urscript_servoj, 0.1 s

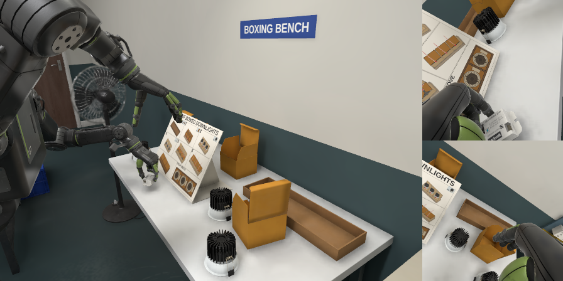R joints 139 27 -112 118 92 -71 88, 423 -57 389, 0 0 -100, 100 0 0, 96, tips 15 -12 123, 21 106 124, 4 106 125, -13 107 122, -28 104 102. L joints 5 48 -16 113 53 -62 -9, 418 257 51, 0 1 -100, -81 59 0, 21, tips 15 -21 124, 15 -71 125, 7 -44 65, -9 -41 58, -21 -41 52. Torso joints 451. Base. Camera 301 -825 613, 32 88 -36, 93 -36 -3
servoj([2.4299, 0.4773, -1.9554, 2.0576, 1.6103, -1.2332, 1.5363]) # right
rq_move(0) # right
set_thumb([0.015, -0.012, 0.123]) # right
set_index([0.021, 0.106, 0.124]) # right
set_middle([0.004, 0.106, 0.125]) # right
set_ring([-0.013, 0.107, 0.122]) # right
set_little([-0.028, 0.104, 0.102]) # right
servoj([0.0840, 0.8435, -0.2799, 1.9809, 0.9294, -1.0847, -0.1586]) # left
rq_move(200) # left
set_thumb([0.015, -0.021, 0.124]) # left
set_index([0.015, -0.071, 0.125]) # left
set_middle([0.007, -0.044, 0.065]) # left
set_ring([-0.009, -0.041, 0.058]) # left
set_little([-0.021, -0.041, 0.052]) # left
set_torso([0.451])
set_base([0.000, 0.000, 0.0000])

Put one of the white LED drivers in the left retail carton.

servoj([2.4303, 0.4782, -1.9554, 2.0607, 1.6096, -1.2328, 1.5386]) # right
servoj([0.2412, 0.8211, -0.3798, 1.8577, 1.1658, -1.1449, -0.5190]) # left
rq_move(239) # left
set_thumb([0.017, -0.041, 0.119]) # left
set_index([0.018, -0.052, 0.120]) # left
set_middle([0.007, -0.044, 0.064]) # left
set_ring([-0.009, -0.041, 0.057]) # left
set_little([-0.021, -0.041, 0.051]) # left
set_base([0.000, 0.000, 0.0001])
